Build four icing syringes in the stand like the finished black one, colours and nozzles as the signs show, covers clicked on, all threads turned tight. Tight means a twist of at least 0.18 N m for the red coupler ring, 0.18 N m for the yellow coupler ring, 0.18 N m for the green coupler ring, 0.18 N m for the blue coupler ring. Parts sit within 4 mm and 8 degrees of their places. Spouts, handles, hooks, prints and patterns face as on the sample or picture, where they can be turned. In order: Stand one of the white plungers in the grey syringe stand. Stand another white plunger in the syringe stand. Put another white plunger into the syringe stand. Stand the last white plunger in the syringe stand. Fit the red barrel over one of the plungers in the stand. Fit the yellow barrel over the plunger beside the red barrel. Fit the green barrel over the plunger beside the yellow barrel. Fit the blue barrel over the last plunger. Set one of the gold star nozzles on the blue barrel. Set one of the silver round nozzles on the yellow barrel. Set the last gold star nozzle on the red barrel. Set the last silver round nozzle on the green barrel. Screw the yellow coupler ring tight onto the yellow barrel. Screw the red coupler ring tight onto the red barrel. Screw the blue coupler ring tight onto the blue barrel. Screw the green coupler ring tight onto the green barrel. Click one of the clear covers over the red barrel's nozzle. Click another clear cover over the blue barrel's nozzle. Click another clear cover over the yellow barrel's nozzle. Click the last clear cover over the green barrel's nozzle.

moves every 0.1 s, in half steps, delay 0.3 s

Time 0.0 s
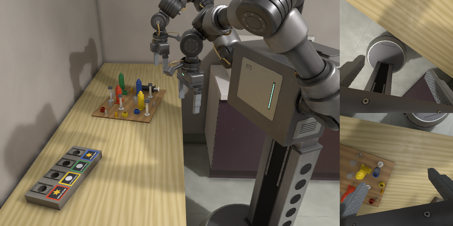C530 R491609551500600500536500407110e532525598 L518608459500600500464500593110e554519408

hold
B505500506
B516500521
R496500495 B528501538
L489504490 B536502550
B537502550
B530501538
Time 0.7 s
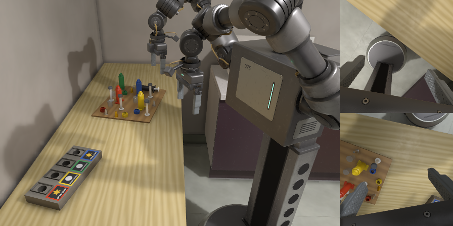C530 R486608545499600499540500408110e526525594 L517608455499600499460500592110e553519405

B516500520
hold
R516496517 L516494517
hold
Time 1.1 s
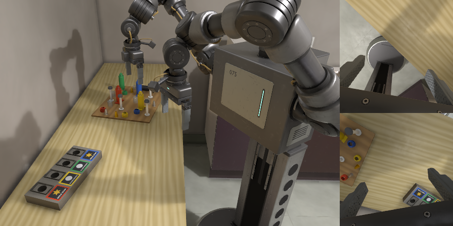C530 R463609519501600501552500414110e498525575 L505609433501600501448500585110e551519391

hold
hold
L495502493
hold
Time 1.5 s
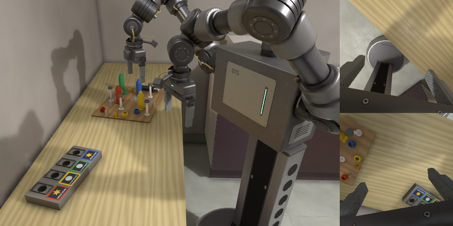C530 R466608522500600500552500414110e496525574 L508608436500600500448500585110e551519391

hold
hold
hold
R500504518500494500500
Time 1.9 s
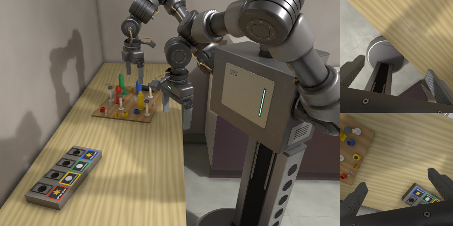C530 R464609520500600500552500415110e496525573 L507608435500600500448500585110e551519390

R504508545500488500500
R507512573500482500500e539512547
R508514594500478500500e559500546
R509514606500476500500e566508552
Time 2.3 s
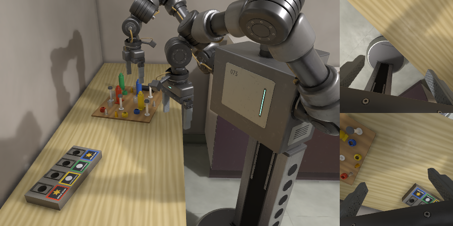C530 R465609523500600500554500416110e497526575 L507608434500600500448500585110e551519390

R510516608502474501500e566510547
R509518610502474501500e563512544
R508518612502474501500e562504532
R508516612503474499500e559498521
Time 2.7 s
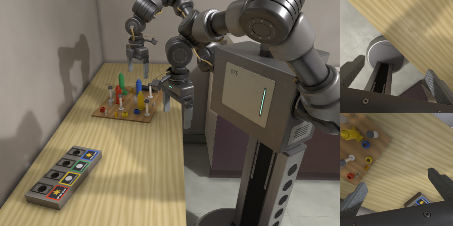C530 R466612542500600499567499426110e507528586 L507608435500600500448500585110e551519390

R509516613503474499460e552500518
R509514610502474501460e545506518
R507514609502474501460
R508516612502472501460
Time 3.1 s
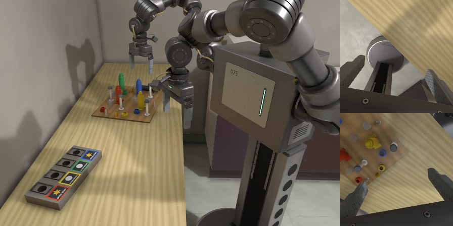C530 R468616565500600499580499440110e520530593 L507608435500600500448500585110e551519390

R508518612502472501465
R508516612502474501500
R508516612503474499500
R507514609503474499500
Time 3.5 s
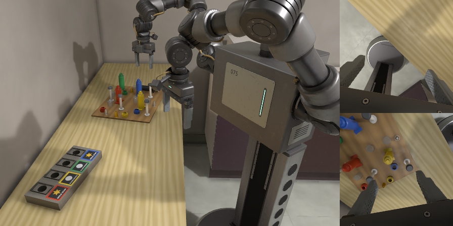C530 R469620588500600499590499457063e528532597 L507608435500600500448500585110e551519390

R508514603502476501500
R505512586502480501500
R505508570502484501500
R503504547502490501500
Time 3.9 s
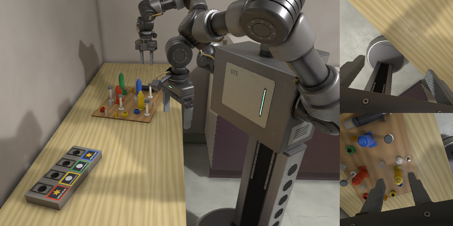C530 R471623611501600499597499474042e530534599 L507608435500600500448500585110e551519390

R502502526502494501500
R501500512
hold
hold
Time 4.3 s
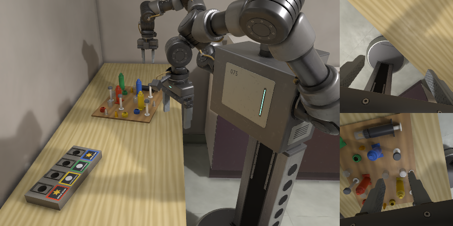C530 R472625623500600499599500484042e528536600 L507608435500600500448500585110e551519390

hold
R500504500 L500504500
R501514498e499512497 L500514500e500514500
R501530498e499528497 L500530500e500530500
R500544500e500542500 L501544498e498544499
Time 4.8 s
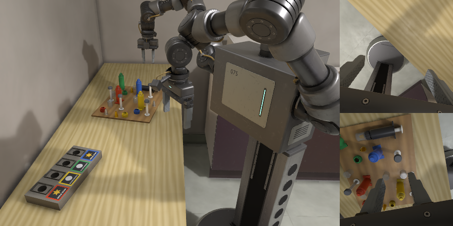C530 R472625624500600500599500485042e527536600 L507608435500600500448500585110e551519390

R500554500e498550504 L500554500e495548497
R500550500e499548502 L500550500e496548498
R500544500e500544500 L500546500e500544500
R500538500e501542498 L501540498e502542501
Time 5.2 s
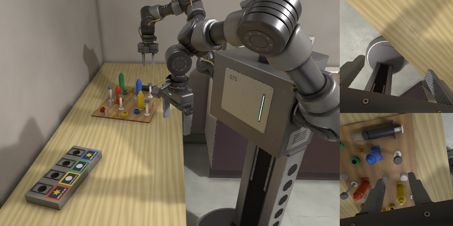C530 R472633624500600500599500485042e527541600 L507615435500600500448500585110e551525390

R503542499e500544500 L503542499e500542500
R503542499e500542500 L502542501e500542500
R500540500e500540500 L500540500e500542500
R500534500e499538497 L500536500e504538502
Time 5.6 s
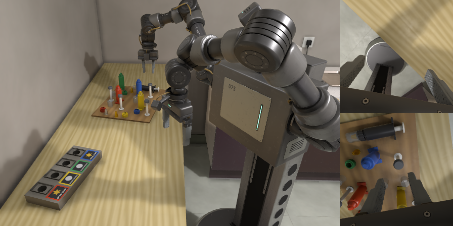C530 R472642624500600500599500485042e527551600 L507625435500600500448500585110e550534390

R500524500e500532496 L500526500e506532501
L501510498
hold
R501500498
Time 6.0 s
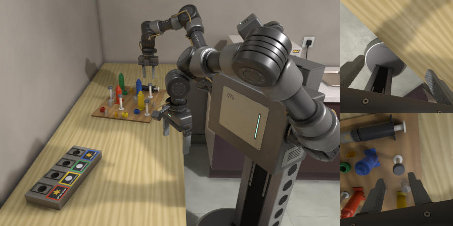C530 R472650624500600500599500485042e527559600 L507633435500600500448500585110e550543390

hold
hold
R504530500
R509556500
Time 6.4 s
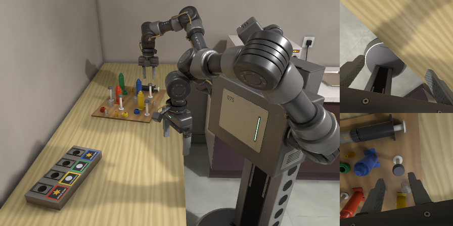C530 R472651624500600500599500485042e527561599 L507634435500600500448500585110e551545390

R509562500
R504550502
R500532500
R499516497
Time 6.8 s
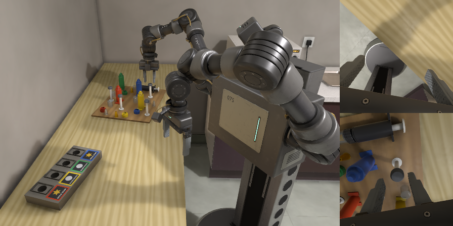C530 R473658624500600500599500485042e528564601 L507634435500600500448500585110e551545390

R501506498
hold
hold
R500500500500500500460
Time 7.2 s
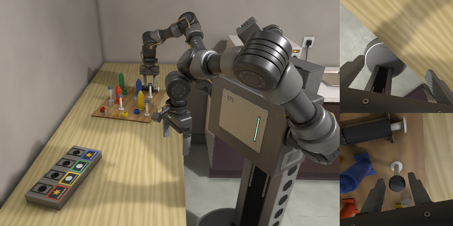C530 R473664624500600500599500485042e527568604 L507634435500600500448500585110e551545390

R500500500500500500460
R500500500500500500460
hold
hold
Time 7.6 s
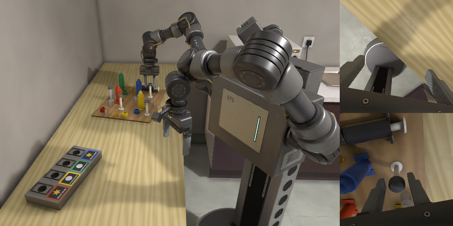C530 R473664624500600500599500485033e527568604 L507634435500600500448500585110e551545390

hold
R496480494502498501500 L500500500
R490458484502496501500
R479438467502490501500
R467430451503484499500
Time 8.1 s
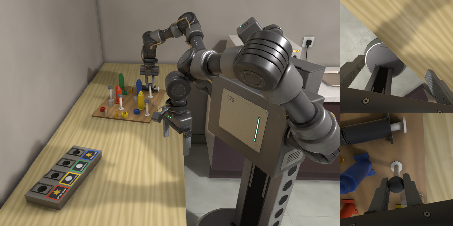C530 R473664624500600500599500485025e527568604 L507634435500600500448500585110e551545390

R457428440502482501500
R454428436502482501500
R452428435500480500500
R452428435500480500500
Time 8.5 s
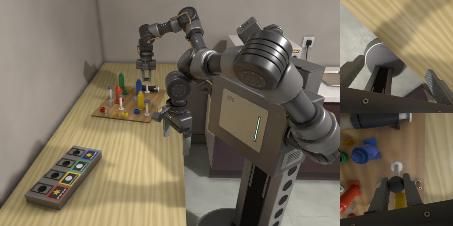C530 R468651617500600502600501493025e526562599 L507634435500600500448500585110e551545390

R450432431501480503500
R448440426501478503500
R444466422501476503500
R439492417501474503500
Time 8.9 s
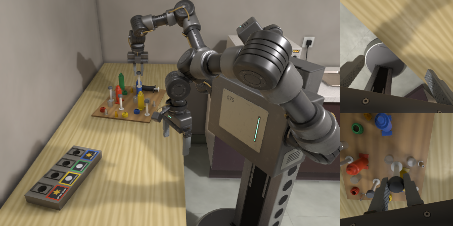C530 R458636603499600503600501507025e521553591 L507634435500600500448500585110e551545390

R437510413501474503500
R435516413501474503500
R436520411500474504500
R438522414500474504500
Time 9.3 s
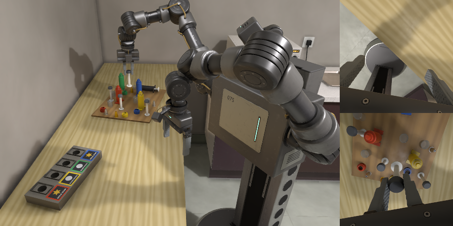C530 R446631587497600504597502525025e513548583 L507634435500600500448500585110e551545390

R439530417500474504500
R441538418500476504500
R442544421500476504500
R442544421500476504500
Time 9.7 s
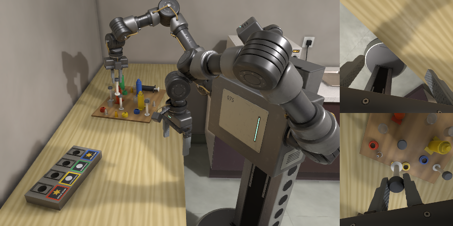C530 R433635568494600504590504543025e500549575 L507634435500600500448500585110e551545390

R443542423500476504500
R445540427500478504500
R455534439500482504500
R464526452500486504500
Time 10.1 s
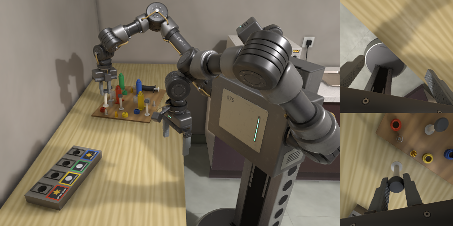C530 R421644551491600503581505558025e487553566 L507634435500600500448500585110e551545390

R476516468501490503500
R487508482499494502500
R495502493
hold
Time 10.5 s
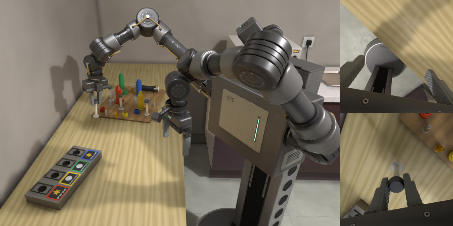C530 R412651539489599502574507567025e478557556 L507634435500600500448500585110e551545390

hold
R500500500
B500500501
B500500509
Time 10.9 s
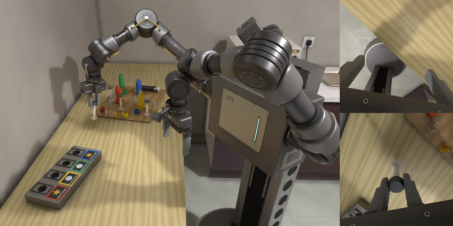C530 R411652538488599501572508569025e476558555 L507634435500600500448500585110e551545390

B500500523
R500498496 B500500540
L501500494 B500500553
B500500563
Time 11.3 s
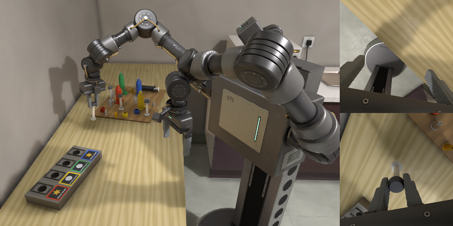C530 R409652535488599501571508570025e475558554 L508634434500600500446500584110e552545390

R502498496 B500500567
B500500566
B500500562
L502500501 B501500553
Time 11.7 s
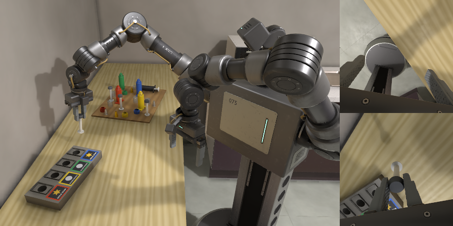C530 R402652502488599499558507581025e465558534 L516634419500600500433500574110e565545384

B501500543
R499500502 B500500528
R500500504 B500500511
R500500509 L499498506
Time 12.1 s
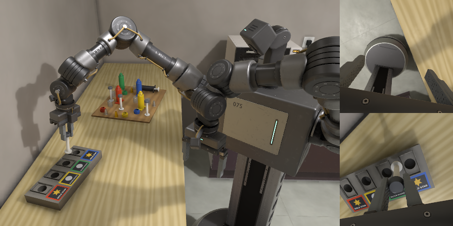C530 R401652467489599497543507590025e456558509 L528634406500600500421500561110e583545380

hold
hold
hold
L502500496
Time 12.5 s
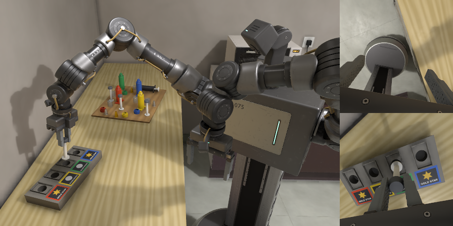C530 R401652461489599497540507591025e455558502 L530634404500600500419500558110e588545380

hold
hold
hold
hold
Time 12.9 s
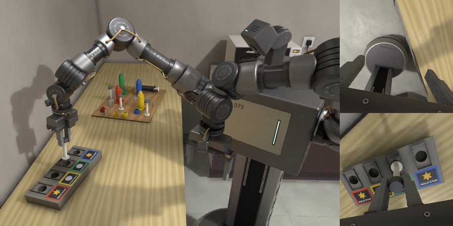C530 R401652461489599497540507591025e455558502 L530634404500600500419500558110e587545380

hold
R500518496
R498536490497500501500
R502538492
R505526498
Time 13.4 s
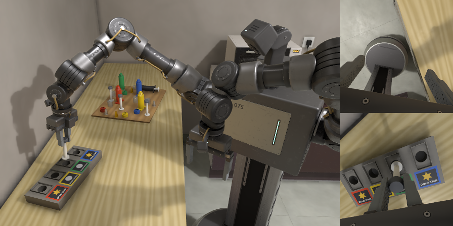C530 R401652461489599497540507591025e455558502 L530634404500600500419500558110e587545380

R508512502
hold
hold
hold
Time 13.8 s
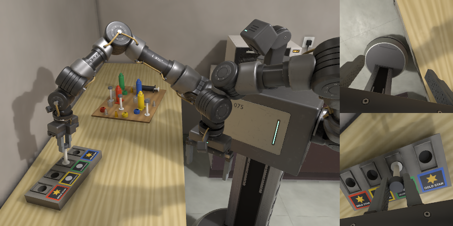C530 R401659460489599496540509591025e452561502 L530634404500600500419500558110e588545380

R493516496502500487500
R487530495505500478500
R487530495505500482500
R491520495505500491517
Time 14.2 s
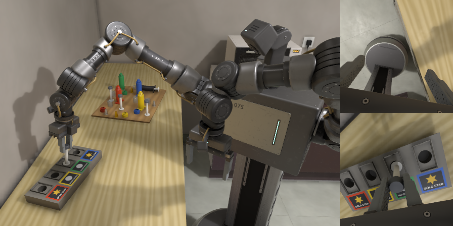C530 R401659460488599496540509591025e452561503 L530634404500600500419500558110e587545380

R498508499
R502500501500500500500
hold
hold
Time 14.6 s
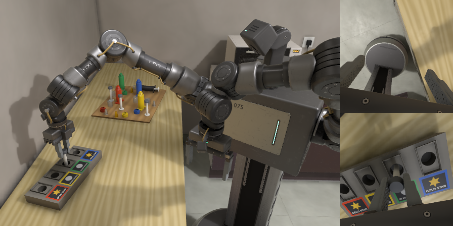C530 R399665459500600499540501591025e449567494 L530634404500600500419500558110e587545380

hold
hold
hold
hold
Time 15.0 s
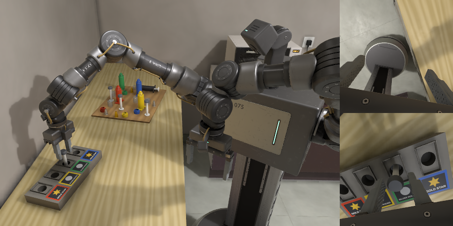C530 R399665459500600499540501591042e449567494 L530634404500600500419500558110e587545380

hold
R500478500
R500452500
R501422503
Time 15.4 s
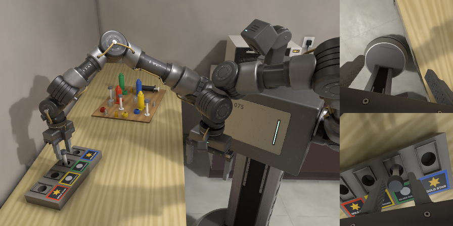C530 R399665459500600499540501591042e449567494 L530634404500600500419500558110e587545380

R504408513
R506418546501502503500
R509444583503504504500
R510468608503506504500
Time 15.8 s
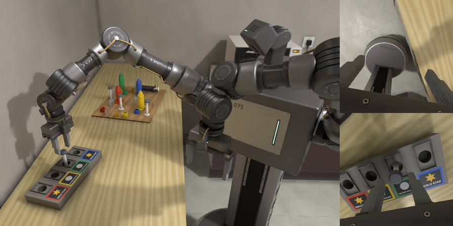C530 R399656459500600499540501591042e451563495 L530634404500600500419500558110e587545380

R511482614503506504500
R513492615503506504500
R513494615503506504500
R512496612503506504500
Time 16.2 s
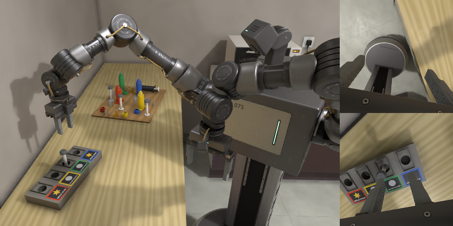C530 R401643474497600500543501590042e457554506 L530634404500600500419500558110e587545380

R511496614504506505500
R513496615
R513496615504504505500
R513496615504506505500
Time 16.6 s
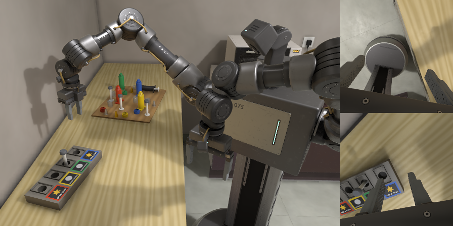C530 R403642498495600501547502589042e463553524 L530634404500600500419500558110e587545380

R512496616504506505500
R511494614503506504500
R511494614504506505500
R511494614505506503500
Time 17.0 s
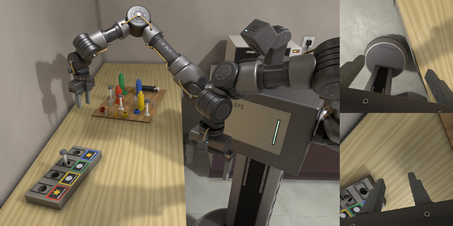C530 R406641522492600503550501587042e470552539 L530634404500600500419500558110e587545380

R513494615505506503500
R514496613504506505500
R513496615504506505500
R511496614503506504500
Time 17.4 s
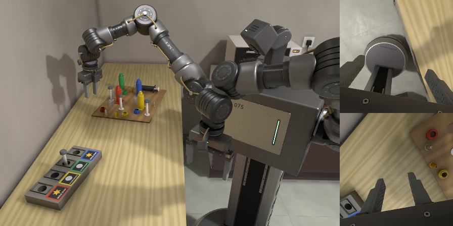C530 R408640546489599506553501585042e477553548 L530634404500600500419500558110e587545380

R511496614503506504500
R513496615504506505500
R513496615504506505500
R513500615504506505500
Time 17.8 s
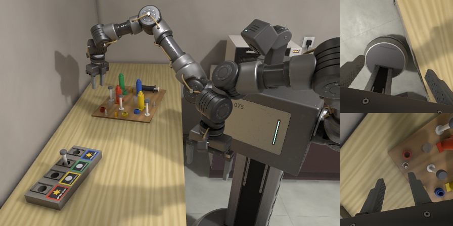C530 R410639570487599508557501582042e482555555 L530634404500600500419500558110e588545380

R511508609504506505500
R510530599
R507552582504504502500
R505562552
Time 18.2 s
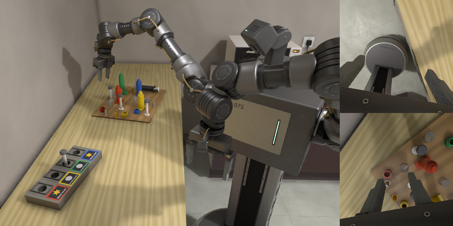C530 R413639594484598511560501580042e483559560 L530634404500600500419500558110e588545380

R502560521
R500544504
R501526498
hold
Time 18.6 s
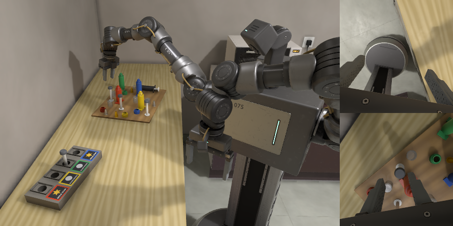C530 R415648611483598513562500578042e481568566 L530634404500600500419500558110e588545380

hold
R500500500
hold
hold
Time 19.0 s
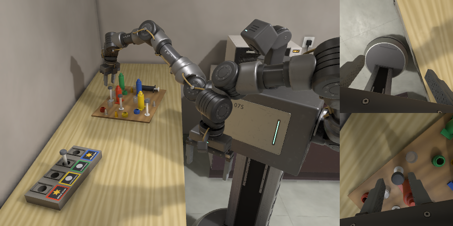C530 R415655612483598513562500578042e481572568 L530634404500600500419500558110e588545380

R503510499
R504522497
R504534497
R502538501
R500530500
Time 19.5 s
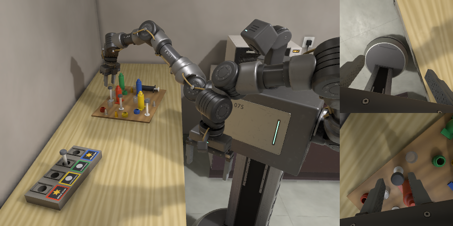C530 R415656612483598514562500578042e481572568 L530634404500600500419500558110e587545380

R501518498
R502508501
hold
hold
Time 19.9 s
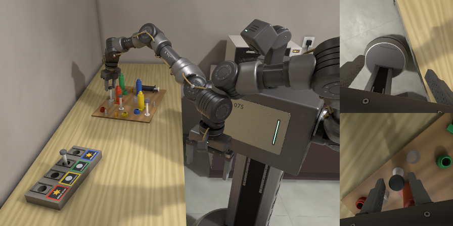C530 R415663611483598513562500578042e481576570 L530634404500600500419500558110e587545380

R501498498500500500460
R501498498502500501460
R500498500502500501460
R500498500499500502467
R500500500
